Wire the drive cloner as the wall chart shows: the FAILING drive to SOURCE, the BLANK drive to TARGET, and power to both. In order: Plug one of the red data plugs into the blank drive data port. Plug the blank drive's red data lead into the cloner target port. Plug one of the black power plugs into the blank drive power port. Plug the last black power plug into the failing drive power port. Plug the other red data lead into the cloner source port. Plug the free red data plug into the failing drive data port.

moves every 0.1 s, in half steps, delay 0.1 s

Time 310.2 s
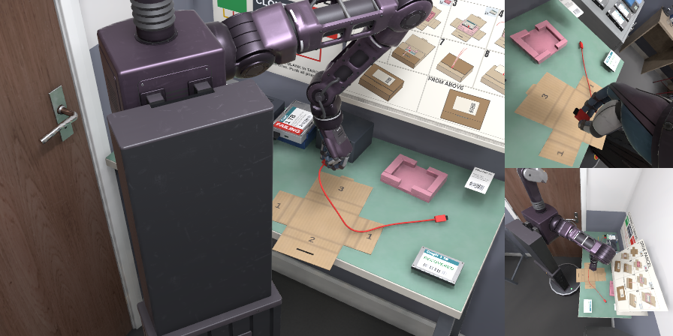C541 R536740536465590527572544446011t513528604i520551605m506551605r491536547l482535543e566636521

R426448571513502518500
R425448574512502516500
R428452575511500515500t503520492i499491497
R427454577510500513500i499490497m500489495
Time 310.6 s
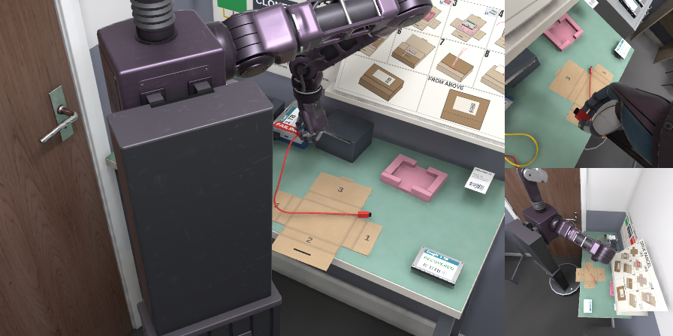C541 R522730550456583534566555449011t513528604i520551605m504551605r491536547l482535543e566637521

R428456579508500509500t503521492
R428458579t502521492
R433464572504500502500
R439472559t502520492m500490495
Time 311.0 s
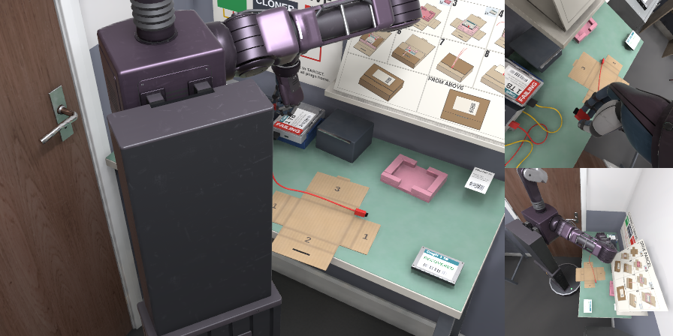C541 R508722565453580537563560451011t513528604i520551606m504551605r491536547l482535543e563644529

R451480543t502519493i498491497
R465488527
R480494514t501518493
R491498505
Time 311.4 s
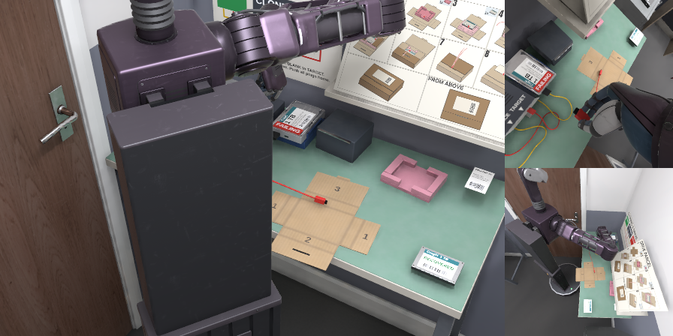C541 R501719572453580537563560451011t513528604i519552606m505551605r491536547l482535543e560649535

hold
hold
hold
hold
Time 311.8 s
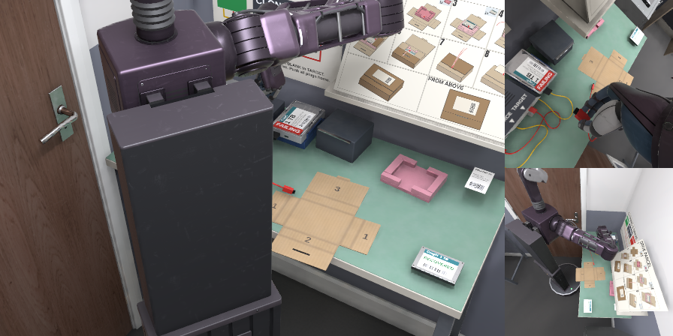C541 R501719572452580537563560451011t513528604i519552606m505551605r491536547l482535543e559650535

hold
hold
R501500497
R502500496 B501501501
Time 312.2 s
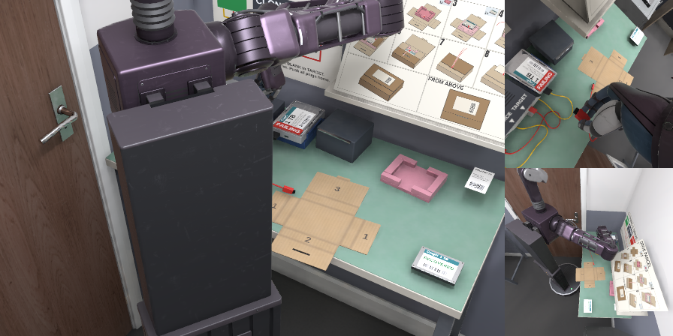C541 R501719572452580537563560451011t513528604i519552606m505551605r491536547l482535543e559650535

R506500494 B503501502
R508498490500502500500 B504502502
R511500491 B505503503
R516500488 B506503504
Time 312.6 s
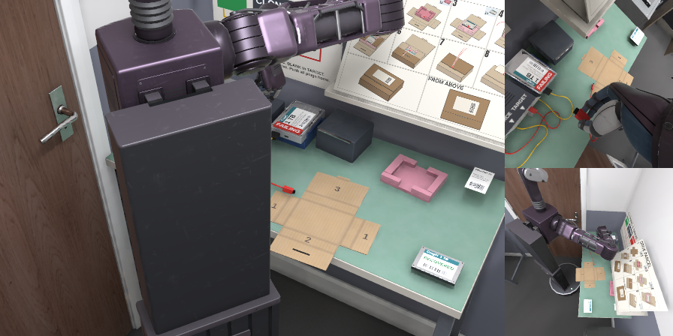C541 R501719572452580537563560451011t513528604i519552606m505551605r491536547l482535543e559648535

R519498484499502498500 B507504505
R523498484 B508504506
R524500481500504500500 B509505506
R526500480 B510505507
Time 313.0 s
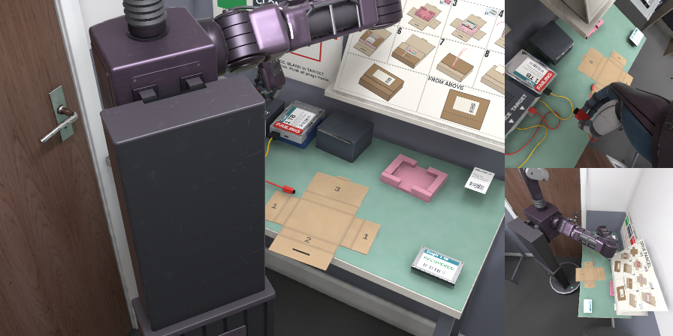C541 R501719572453580537563560451011t513528604i519552606m505551605r491536547l482535543e557644535

R529500478500504500500 B511506507
R532498476 B512506508
R534500475500504500500 B512507508
R536500474e513470462 B513507509
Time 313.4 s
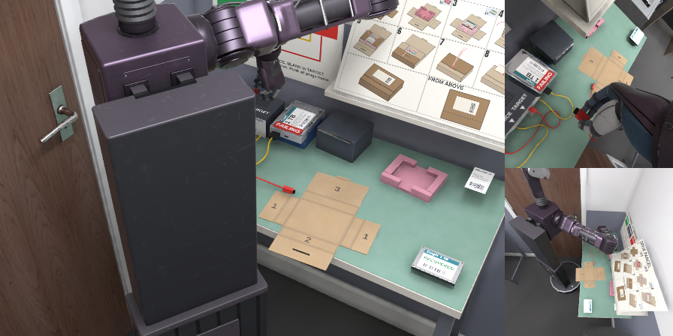C541 R501719572452580537563560451011t513528604i519552606m505551605r491536547l482535543e553638535

R539500472500504500500 B514507509
R539498472499504498500 B514507510
R541500471497504499500 B514508510
R541500471498504501500 B515508510
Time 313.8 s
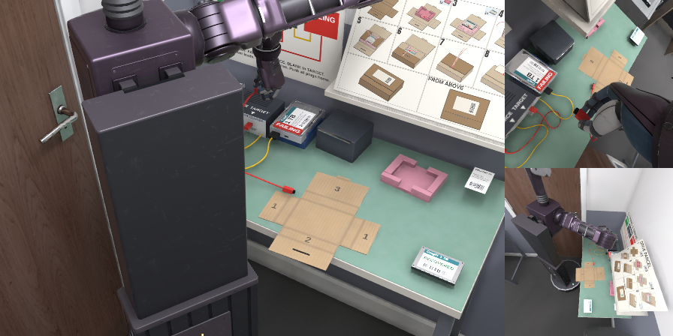C541 R501719572452580537563560451011t513528604i519552606m505551605r491536547l482535543e548632535

R541498471500504500500 B515508510
R545498469499504498500 B515508510
R545500469499504498500 B515508510
R542500469500506500500 B515508510
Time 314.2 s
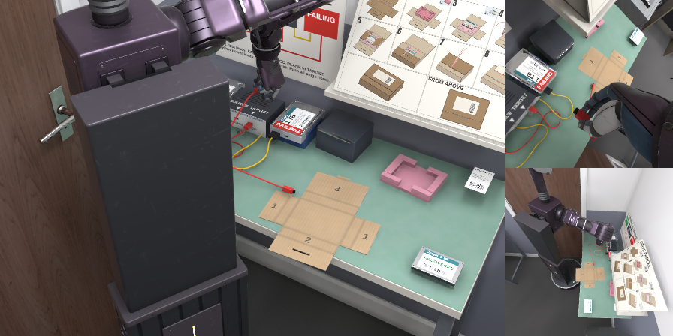C541 R501719572452580536563560451011t513528604i519552606m505551605r491536547l482535543e541625535

R541500471 B515508510
R541498471500504500500 B514508510
R543498470500504500500t500518493i499492497 B514508510
R539500472500504500500 B514508510
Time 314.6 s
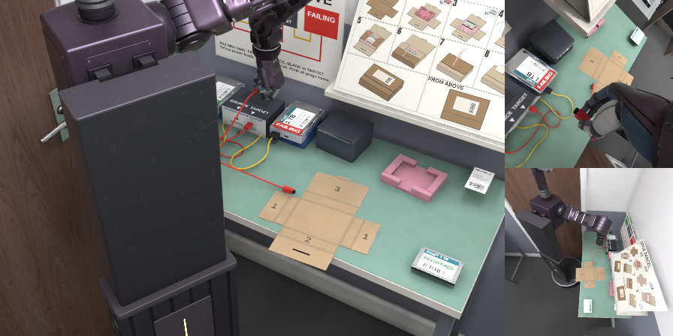C541 R501719573452580537563560451011t513528604i519551606m505551605r491536547l482535543e533619535

R538500473499504498500 B514507509
R534500475499504498500 B513507508
R534500475t501519492i499491497m500489494 B512507508
R532500476500504500500 B511506508
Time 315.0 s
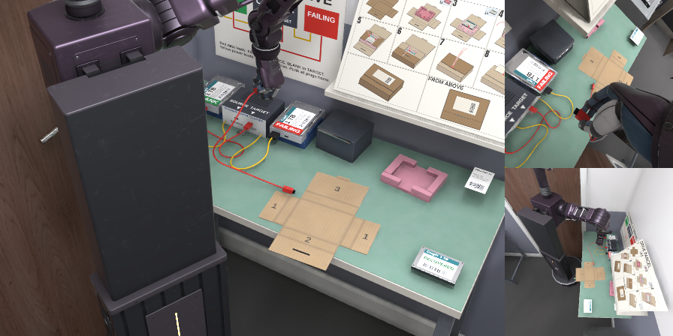C541 R500719573452580536563560451011t512528604i519551605m505551605r491536547l482535543e525615537

R529498478 B510505507
R527498482500504500500t502521492m499488494e499492482 B510505507
R524500481t502522491i499491497 B509505506
R519500484i499490497 B508504505
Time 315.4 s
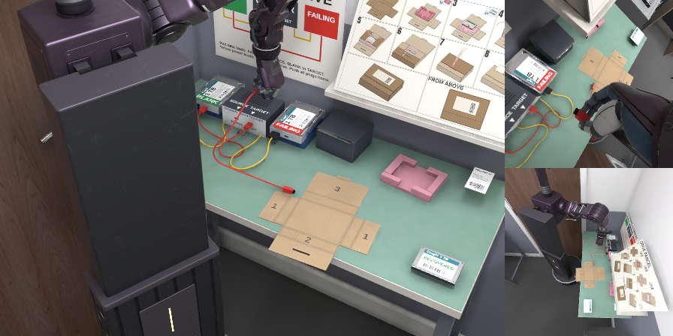C541 R500719573452580537563560451011t512528604i520551605m505551605r491536547l482535543e520612537

R517498485500502500500 B506503504
R515500489i498491497 B505503504
R511500491t502521492 B505503503
R508500493 B504502502
